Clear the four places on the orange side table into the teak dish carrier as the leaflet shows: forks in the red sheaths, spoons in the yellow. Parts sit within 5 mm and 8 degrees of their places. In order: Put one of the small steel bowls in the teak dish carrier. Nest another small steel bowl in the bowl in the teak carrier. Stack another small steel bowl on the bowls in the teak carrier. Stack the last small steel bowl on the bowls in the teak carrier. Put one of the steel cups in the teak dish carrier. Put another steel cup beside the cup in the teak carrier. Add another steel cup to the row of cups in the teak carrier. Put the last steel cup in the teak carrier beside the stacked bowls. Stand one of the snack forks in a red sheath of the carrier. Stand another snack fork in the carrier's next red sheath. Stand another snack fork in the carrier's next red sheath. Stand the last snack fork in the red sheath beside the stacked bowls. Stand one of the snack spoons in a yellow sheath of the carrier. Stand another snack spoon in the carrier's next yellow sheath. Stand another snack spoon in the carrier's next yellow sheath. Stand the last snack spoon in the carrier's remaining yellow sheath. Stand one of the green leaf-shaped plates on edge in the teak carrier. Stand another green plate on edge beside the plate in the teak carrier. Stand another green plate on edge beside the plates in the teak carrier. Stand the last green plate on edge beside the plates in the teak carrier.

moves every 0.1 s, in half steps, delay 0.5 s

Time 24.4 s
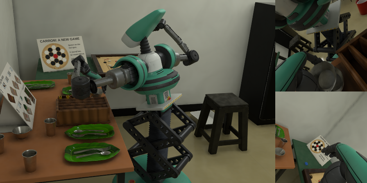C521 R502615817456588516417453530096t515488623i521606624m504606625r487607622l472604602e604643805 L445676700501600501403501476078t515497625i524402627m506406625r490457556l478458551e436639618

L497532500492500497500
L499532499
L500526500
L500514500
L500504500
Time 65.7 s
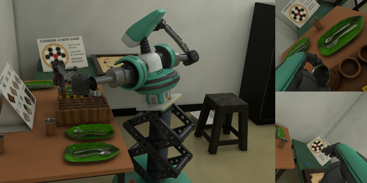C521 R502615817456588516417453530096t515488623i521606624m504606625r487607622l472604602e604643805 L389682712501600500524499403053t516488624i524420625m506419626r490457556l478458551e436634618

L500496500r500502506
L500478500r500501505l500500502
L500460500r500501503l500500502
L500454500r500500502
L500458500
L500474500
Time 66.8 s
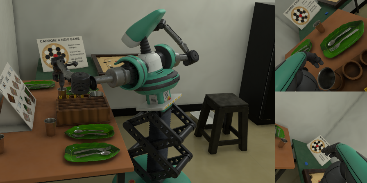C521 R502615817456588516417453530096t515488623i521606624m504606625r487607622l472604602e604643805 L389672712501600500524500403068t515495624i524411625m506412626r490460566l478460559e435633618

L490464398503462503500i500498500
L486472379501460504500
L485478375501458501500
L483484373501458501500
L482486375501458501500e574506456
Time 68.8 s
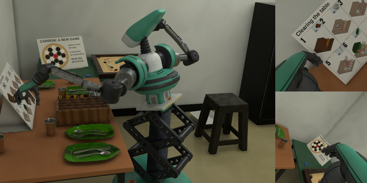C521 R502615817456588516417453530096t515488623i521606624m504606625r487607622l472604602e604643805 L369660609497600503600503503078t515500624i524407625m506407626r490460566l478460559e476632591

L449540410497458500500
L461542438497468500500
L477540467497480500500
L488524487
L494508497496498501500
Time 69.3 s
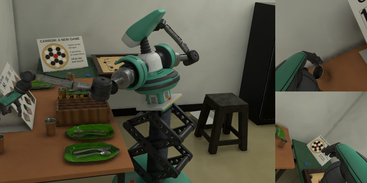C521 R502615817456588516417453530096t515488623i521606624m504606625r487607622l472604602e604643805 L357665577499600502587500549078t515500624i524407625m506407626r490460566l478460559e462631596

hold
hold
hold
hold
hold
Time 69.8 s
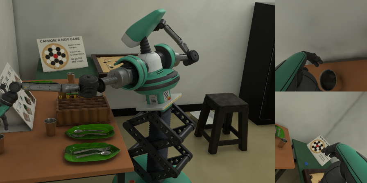C521 R502615817456588516417453530096t515488623i521606624m504606625r487607622l472604602e604643805 L349675562500600501572499569078t515500624i524407625m506407626r490460566l478460559e447632606

L499500501
hold
L499500501
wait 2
L506518503501500499500t500495500i500505500m500505500
L510536505
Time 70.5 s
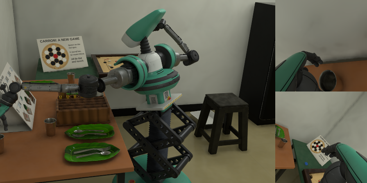C521 R502615817456588516417453530096t515488623i521606624m504606625r487607622l472604602e604643805 L348675562500600500572500569078t515500624i524407625m506407626r490460566l478460559e447632606

L507542502t500495500m500505500
L503538500t500496500m500502500
L500524500t500490500i500505500m500505499r500500498l501500499
Lt500497500i500502500m500502500r500500501l501501500
Lt500502500i501500500m500499500r500500501
Li500498500
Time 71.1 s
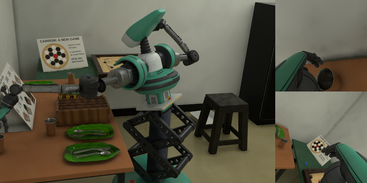C521 R502615817456588516417453530096t515488623i521606624m504606625r487607622l472604602e604643805 L349679562500600500572500569071t515496624i523411625m506410626r490460566l478460559e448633605

hold
hold
Lt500495500i500505500m500505500
hold
Lm500505500
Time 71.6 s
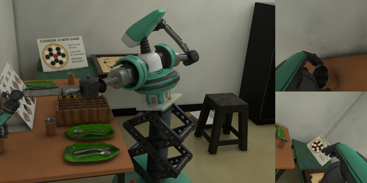C521 R502615817456588516417453530096t515488623i521606624m504606625r487607622l472604602e604643805 L349685563500600500572500569061t515490624i524414625m506414625r490460566l479461559e448634605

Lt500496500i500505500m500505500
Lt500496500i500505500m500505500
Lt500496500i500505500m500505500
Lt500501500i500505500m500499500
Lt500497500i500501500m500502500
Lt501488499i500504500m500505499r500500498l500499498
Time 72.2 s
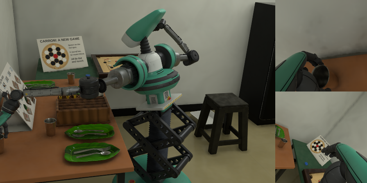C521 R502615817456588516417453530096t515488623i521606624m504606625r487607622l472604602e604643805 L349685563500600500572500569057t515489625i524417625m506417625r490460566l479461559e448633605

Lt501480497i499507499m500510498r500500497l500500497
L501488499t501479496i499509498m500510497l501500497
L501466499t501479496i499512498m500512497r500500497l501499497
L506444519500510500500r500500497l501499498
L518432552500528500500l500500498
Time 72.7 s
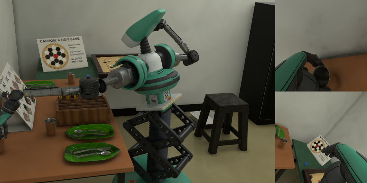C521 R502615817456588516417453530096t515488623i521606624m504606625r487607622l472604602e604643805 L349685563500600500572500569052t515488625i524422626m506420626r490460566l479461559e448633605

L531434578497540500500r500500497l500500498
L543448596497544500500e568494459
L548460608500546500500t502479496r500499497l500499498e562502467
L551468611501548499500
L551470611500548497500
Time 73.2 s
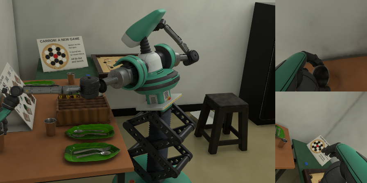C521 R502615817456588516417453530096t515488623i521606624m504606625r487607622l472604602e604643805 L350678564500600501574499567048t515485624i524423625m507421625r490460562l479460555e450632604

L554472611500546497500r499499498l500499499
L557476611502546496500e536504489
L557476611502546496500e526508492
L555478612501544499500r500498499e521508494
L557482611501544499500
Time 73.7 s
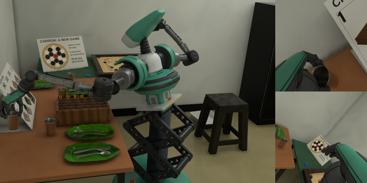C521 R502615817456588516417453530096t515488623i521606624m504606625r487607622l472604602e604643806 L361665590500600498595501532048t515485624i524423625m507421625r490459558l479460552e468631594

L557482611502544496500
L557486611502544496500
L557486614500544497500
L557486614500542497500e480506505
L554490614503542497500e471506507
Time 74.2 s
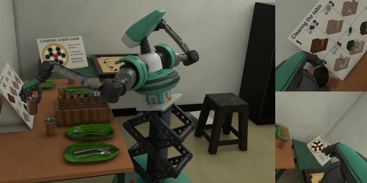C521 R502615817456588516417453530096t515488623i521606624m504606625r487607622l472604602e604643806 L376659619500600497600500491048t515485624i524423625m507421625r490458556l478459551e477631591

L552494615503542497500t503479496e461504511
L551496616501542499500
L551500616501540499500
L547506618503540497500
L540510619503540497500
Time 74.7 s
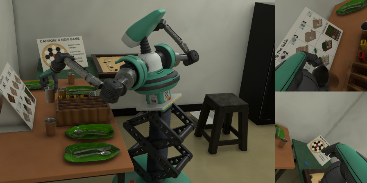C521 R502615817456588516417453530096t515488623i521606624m504606625r487607622l472604602e604643806 L392654653500600497586498449048t515485624i524423625m507421625r490457556l478458551e474632592

L531520619501540499500
L521530617501538499500
L510544611503536500500
L499558599503534500500
L490562575503528500500
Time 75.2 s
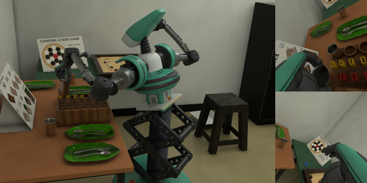C521 R502615817456588516417453530096t515488623i521606624m504606625r487607622l472604602e605643805 L404654681500600497564498423048t516485624i524423625m507421625r490457556l478458551e463631596

L489554543503520500500
L492536518503512500500
hold
L499502499
hold
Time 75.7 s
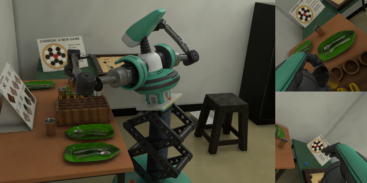C521 R502615817456588516417453530096t515488623i521606624m504606625r487607622l472604602e604643805 L409664711500600498533498406048t516485624i524423625m507421625r490457556l478458551e442631611

hold
hold
hold
L501498499
hold
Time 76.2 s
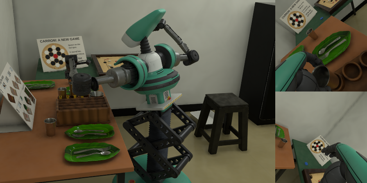C521 R502615817456588516417453530096t515488623i521606624m504606625r487607622l472604602e604643805 L407672717500600499523499403048t516485624i524423625m507421625r490457556l478458551e438633615

L501498499
hold
Lt501479496i498511498
L500500500
L500512503
L497524506
L498530504
L499530501
L500528500
L500524500
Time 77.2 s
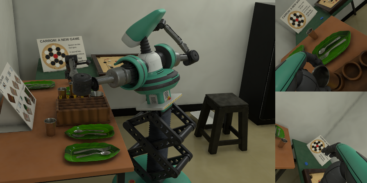C521 R502615817456588516417453530096t515488623i521606624m504606625r487607622l472604602e605643805 L407672717500600499524499403048t516486624i524423625m507421625r490457556l478458551e438633615

hold
L500504500
hold
hold
Lt500484498i499508499m500508498
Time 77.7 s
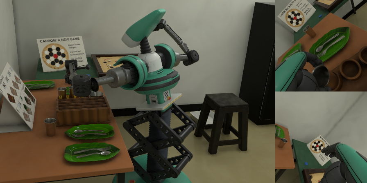C521 R502615817456588516417453530096t515488623i521606624m504606625r487607622l472604602e605643805 L406681718500600499524499403048t516486624i524423625m507421625r490457556l478458551e438635615

Lt500495500i500503500m500503500
Lt500501500i500499500m500499500
Lt500501500i500499500
Lt500501500i500498500m500498500
Lt500502500i500498500m500498500
Lt500505500i500493500m500494500r500501501l500501501
Lt500507500i500491500m500492500r500501502l500501504
Lm500494500r500502506l500501503
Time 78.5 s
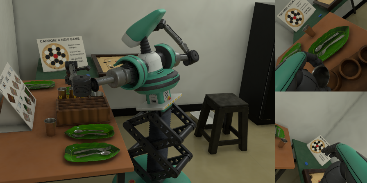C521 R502615817456588516417453530096t515488623i521606624m504606625r487607622l472604602e605643805 L407682718500600499524499403051t516488624i524422625m507420625r490457556l478458551e438635615

Lt500503500r500501504l501501506
L501496499r500501507l501501504
L501476499l501501504
L501454504r500501503
L505442528500506500500r500500502e479484525
L508442555499514501500r500500501
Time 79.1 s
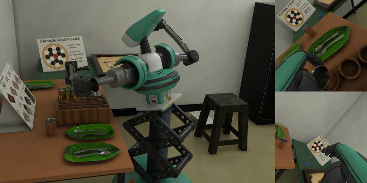C521 R502615817456588516417453530096t515488623i521606624m504606625r487607622l472604602e605643805 L407682718500600499524499403067t515494624i524413625m507412625r490458559l478460554e438635615

L512462587499522501500
L517486612499526499500
L520496624500530500500e448498617
L519496627501530501500e460496619
L520496621503526500500e472498616
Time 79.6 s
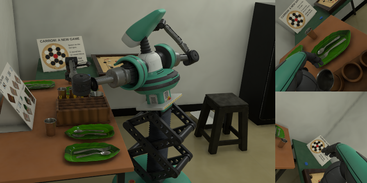C521 R502615817456588516417453530096t515488623i521606624m504606625r487607622l472604602e604643805 L407674720500600500522499402068t515495624i524412625m507412625r490460565l479461559e436634617

L520498613503520500500
L515500587503512500500
L509498557
L505498526
hold
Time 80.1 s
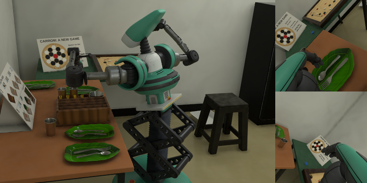C521 R502615817456588516417453530096t515488623i521606624m504606625r487607622l472604602e604643806 L411668749500600498497498400068t515495624i524412625m507412625r490460566l479461559e423632645

L500500500501500501500
hold
hold
hold
B501497502
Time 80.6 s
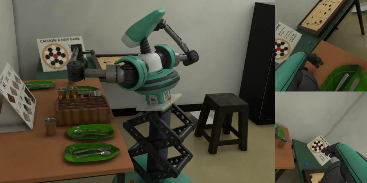C521 R502615817456588516417453530096t515488623i521606624m504606625r487607622l472604602e604643806 L414668770500600499487499401068t515495624i524412625m507412625r490460566l479461559e420633665

B504489509
B509478520
B515467530
B519458538
B522451545
